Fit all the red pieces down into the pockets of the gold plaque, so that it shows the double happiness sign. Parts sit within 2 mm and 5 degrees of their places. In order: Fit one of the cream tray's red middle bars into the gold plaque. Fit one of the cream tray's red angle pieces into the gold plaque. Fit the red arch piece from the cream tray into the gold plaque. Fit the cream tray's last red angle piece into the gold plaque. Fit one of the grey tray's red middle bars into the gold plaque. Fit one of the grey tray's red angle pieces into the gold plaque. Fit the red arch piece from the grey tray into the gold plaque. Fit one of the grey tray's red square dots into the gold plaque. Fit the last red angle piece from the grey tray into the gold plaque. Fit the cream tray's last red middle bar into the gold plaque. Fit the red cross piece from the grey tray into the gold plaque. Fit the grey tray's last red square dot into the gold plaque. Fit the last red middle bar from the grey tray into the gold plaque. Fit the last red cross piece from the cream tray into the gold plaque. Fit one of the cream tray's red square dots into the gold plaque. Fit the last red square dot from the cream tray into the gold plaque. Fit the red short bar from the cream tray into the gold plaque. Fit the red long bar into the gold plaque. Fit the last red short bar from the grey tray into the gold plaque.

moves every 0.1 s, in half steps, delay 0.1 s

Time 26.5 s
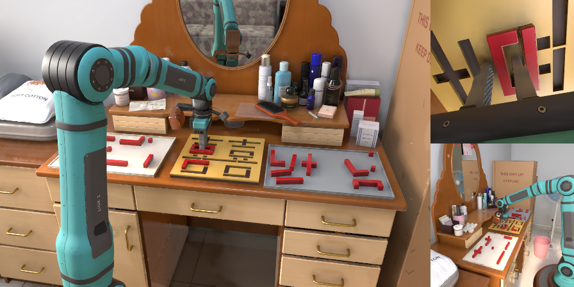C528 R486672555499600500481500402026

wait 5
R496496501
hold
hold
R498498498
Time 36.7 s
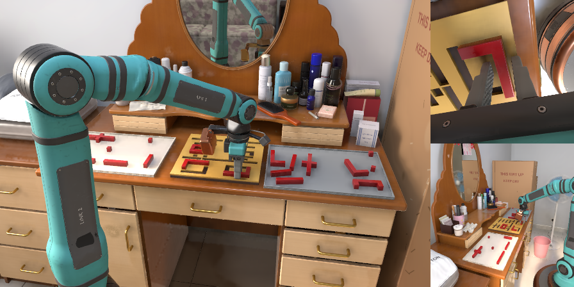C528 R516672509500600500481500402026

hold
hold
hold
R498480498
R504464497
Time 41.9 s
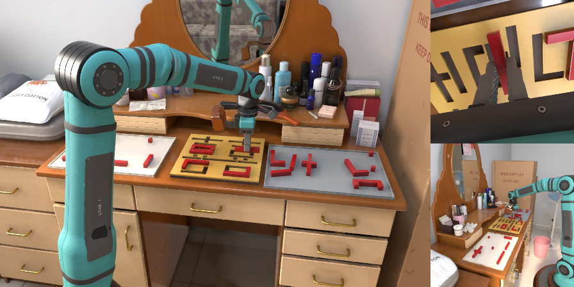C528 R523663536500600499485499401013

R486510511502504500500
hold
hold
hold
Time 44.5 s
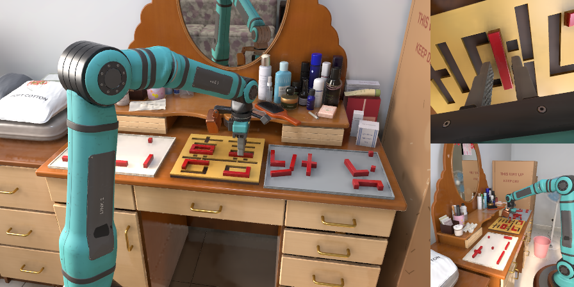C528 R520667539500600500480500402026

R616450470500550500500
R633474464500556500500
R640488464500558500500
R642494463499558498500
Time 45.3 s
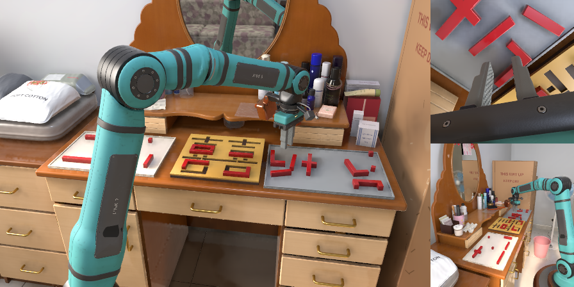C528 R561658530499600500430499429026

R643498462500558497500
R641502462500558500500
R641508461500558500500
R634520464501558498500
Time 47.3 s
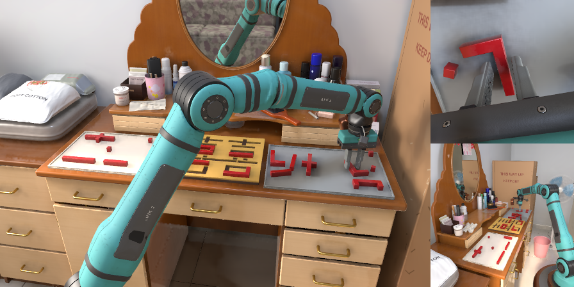C528 R611673518500600500400500494026

hold
R498498500500500500474
hold
hold
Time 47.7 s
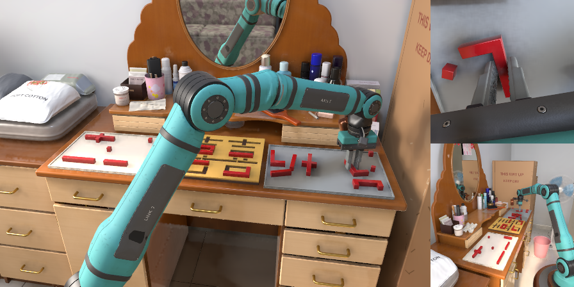C528 R611673518500600500400500494013

R498496498
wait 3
R498474498
R492452500500502500500
R466434500500516500500
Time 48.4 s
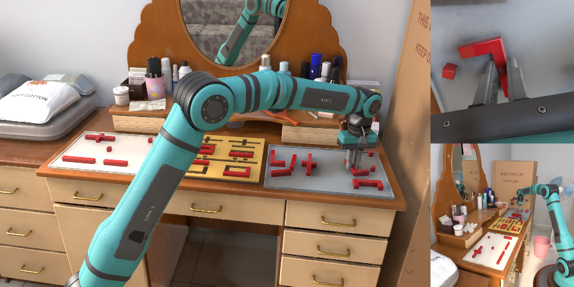C528 R611672518500600500400500494013

R430432502500532500500
R394446504500552500500
R368464506500566500500
R356482506500576500500
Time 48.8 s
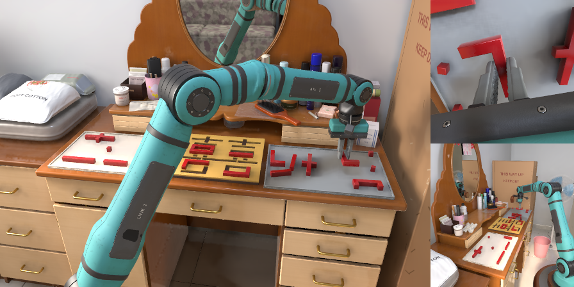C528 R600662518500600500401500513013

R350492505500578500500
R349496506502580499500
R349496504502580499500
R349496505500580500500
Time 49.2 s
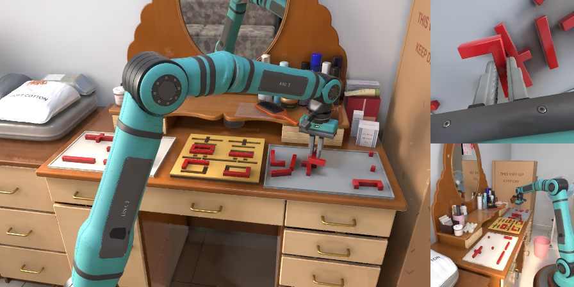C528 R576661520500600500416500554013

R349496504500580500500
R350496506501578501500
R350496505502578501500
R351498505502580501500
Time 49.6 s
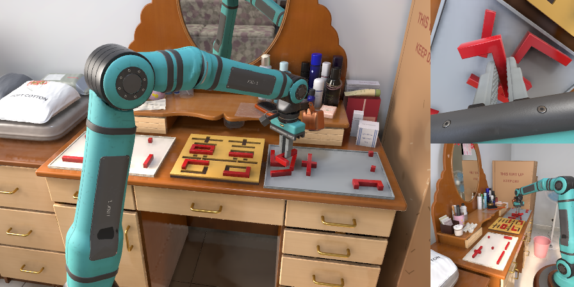C528 R552661521500600500448500585013

R351500507499580502500
R353506506499580502500
R364512505499578502500
R388522503500566500500
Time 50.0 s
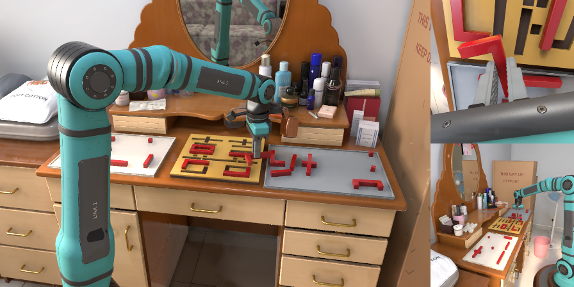C528 R528662522500600500490500600013

R418526502500550500500
R452520501500530500500
hold
hold
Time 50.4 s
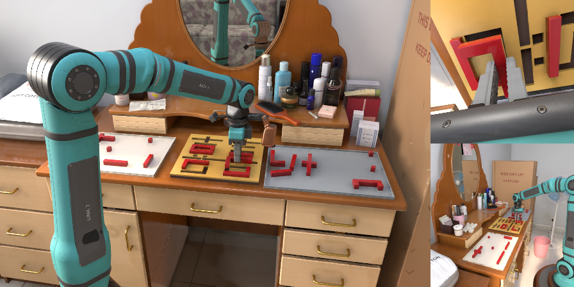C528 R515666522500600500518500598013

hold
hold
R498508498
R498518498
R498524498
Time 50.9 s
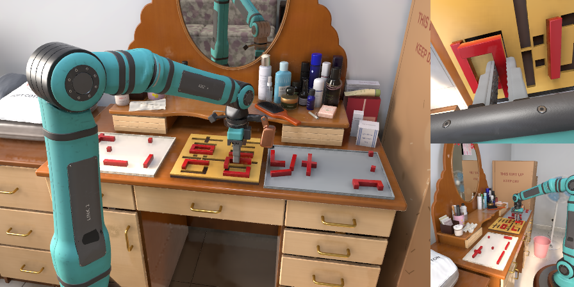C528 R515667522500600500519500598013

R498524498
R498520498
R498518498
R498512498
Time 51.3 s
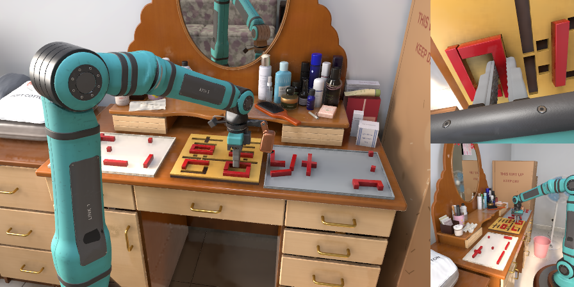C528 R515671522500600500519500598013

hold
hold
R498502498500500500513
R498500498
R498498498
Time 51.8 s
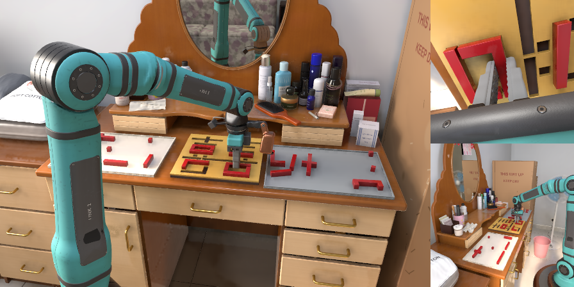C528 R515672522500600500519500598021

R498494498
hold
hold
hold
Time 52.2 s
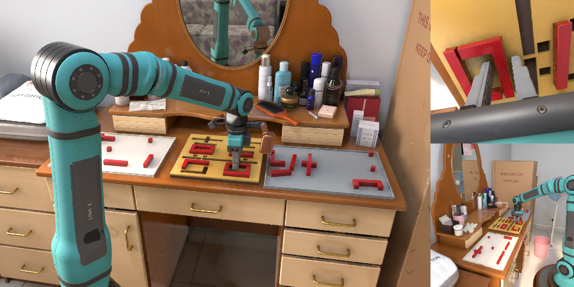C528 R515672522500600500519500598026

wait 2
R498480498
R504462497
R531446490
R564442482
R597456474500498500500
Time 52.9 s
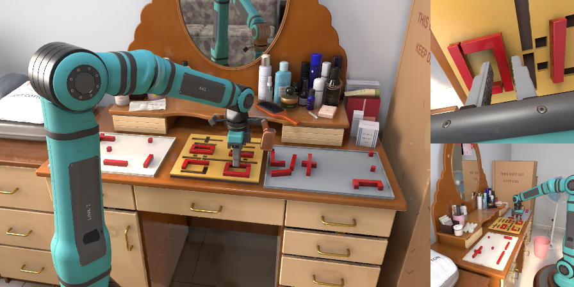C528 R516668522500600500518500598026

R618470467
R630486464500498500500
R634494464
R635496462500498500500
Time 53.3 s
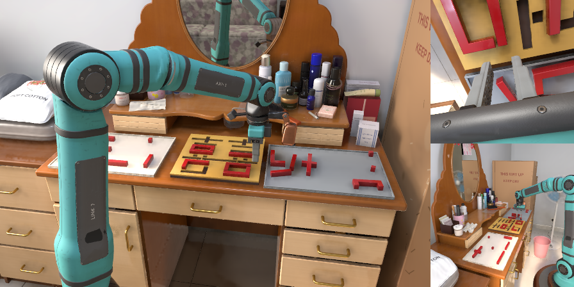C528 R533662517500600500518500598026

R635496462
R636496462500498498500
R636498463500498498500
R633498461
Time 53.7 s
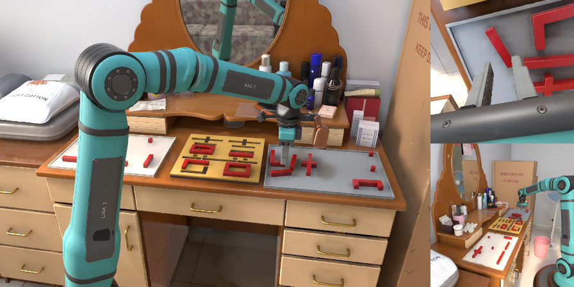C528 R555662512499600500517500599026

R634498462
R634498462500498498500
R634498462
R636500462
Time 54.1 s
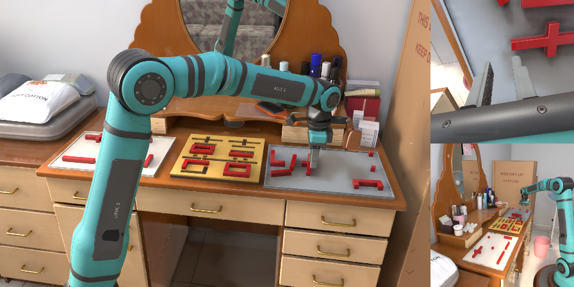C528 R577662506499600500516500599026

R634502463
R630508464500498500500
R620516465
R597526471
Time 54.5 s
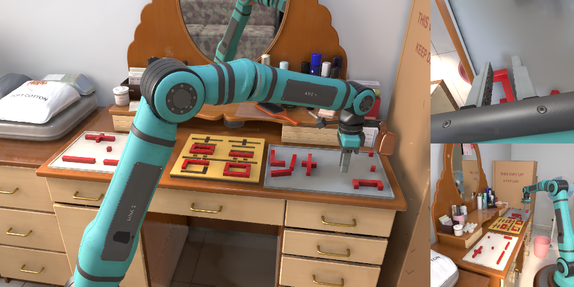C528 R600663500500600500515500599026

R568530478
R537522489
R517510494
hold
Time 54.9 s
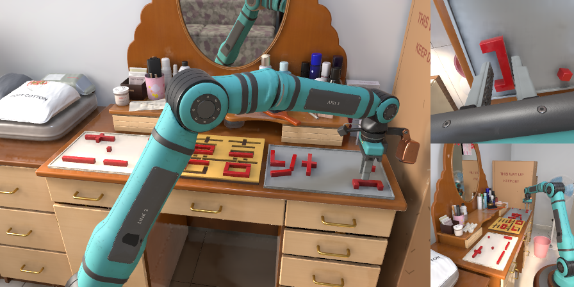C528 R613667496499600500514500599026

R500498498
hold
hold
R500510500500498498500
R502522502
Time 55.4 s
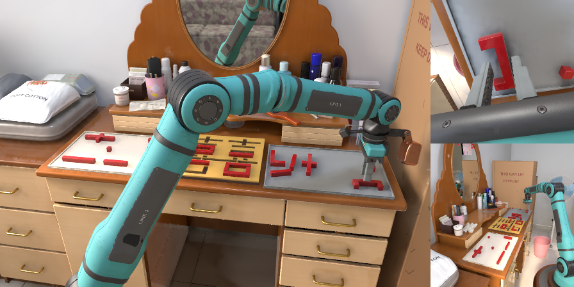C528 R614668496500600500514500599026

R502530502
R500524500
R498514498
R498504498
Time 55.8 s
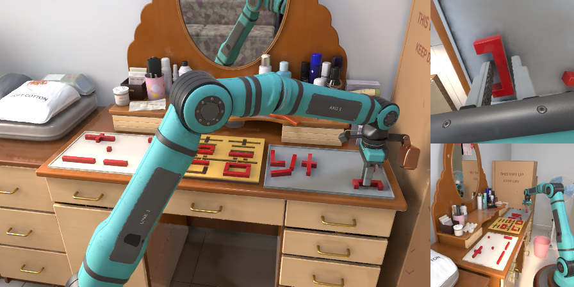C528 R614673496500600500514500599026

hold
R498498498500500500474
hold
R498496498
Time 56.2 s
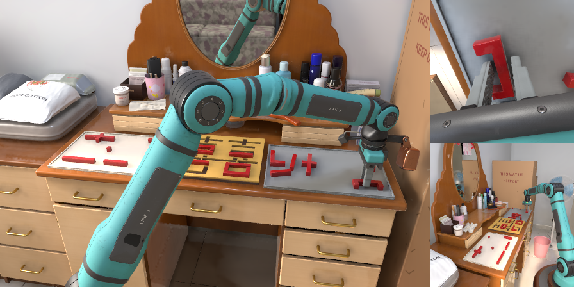C528 R614673496500600500513500599015

hold
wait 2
R498474498
R494454501
R470434514
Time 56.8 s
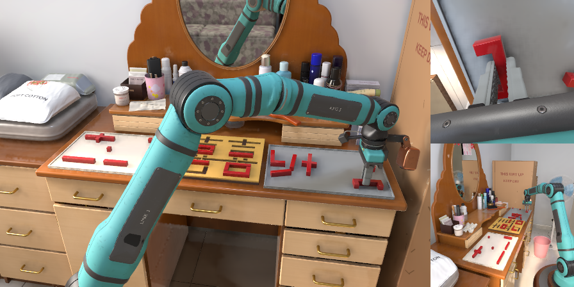C528 R614672496500600500513500599013

R440432532
R406446551
R385466562500502500500
R372482568
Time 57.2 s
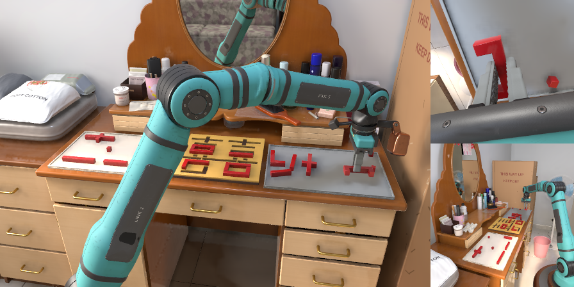C528 R605662502501600500513500599013

R368492569
R367494570502502502500
R369496570
R369496570
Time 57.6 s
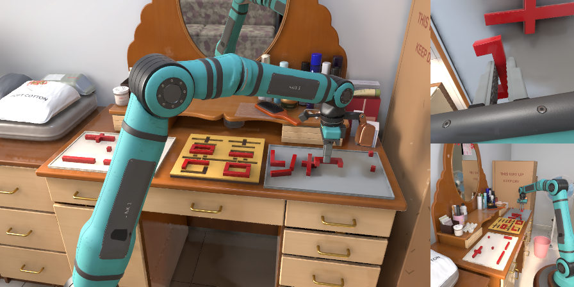C528 R584661513500600500515500599013

R367496571500502500500
R367496571
R367496571500502500500
R367498570
